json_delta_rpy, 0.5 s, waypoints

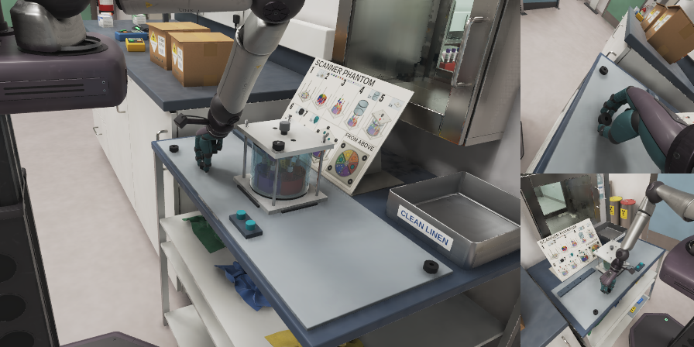R 376 212 806, -1 6 -100, 4 100 5, 20, tips 15 29 124, 24 63 126, 6 64 125, -10 40 63, -21 39 57. Base. Camera 48 -814 1317, 39 81 -44, 91 -41 6

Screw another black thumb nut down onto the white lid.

{"arm": {"position": {"x": 10.5, "y": -3.9, "z": 93.7}, "grip": 0.05, "thumb": {"thumb_x": 1.0, "thumb_y": 14.8, "thumb_z": -3.9}, "index": {"index_x": -1.0, "index_y": -7.9, "index_z": -2.0}, "middle": {"middle_x": 0.5, "middle_y": -7.9, "middle_z": -2.9}, "ring": {"ring_x": 0.1, "ring_y": 0.9, "ring_z": -5.8}, "little": {"little_x": -0.2, "little_y": 1.1, "little_z": -4.2}}, "base": {"forward": -0.1, "left": -0.1, "turn_left": 0.0}}
